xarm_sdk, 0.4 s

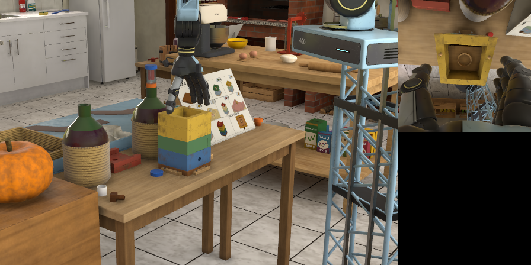R 398 -459 249, 1 -1 -100, -87 -50 0, 152, tips 0 -89 176, 30 88 178, 0 87 178, -30 88 178. Base. Camera 1169 1483 752, -38 -88 -28, -92 39 1
arm.set_servo_cartesian([398.0, -458.7, 248.8, -179.8, -0.5, -60.0])
arm.set_gripper_position(850)
arm.move_thumb(0.0, -89.3, 176.2)
arm.move_index(30.3, 87.7, 177.9)
arm.move_middle(0.0, 87.4, 178.0)
arm.move_ring(-30.3, 87.5, 178.0)
base.move(0.0, 0.0, 0.0)

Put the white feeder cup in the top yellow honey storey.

arm.set_servo_cartesian([398.0, -459.0, 259.5, -179.9, -0.3, -60.0])
arm.move_thumb(0.0, -90.7, 176.1)
arm.move_index(30.3, 87.6, 178.0)
arm.move_middle(0.0, 87.4, 178.1)
arm.move_ring(-30.3, 87.3, 178.0)
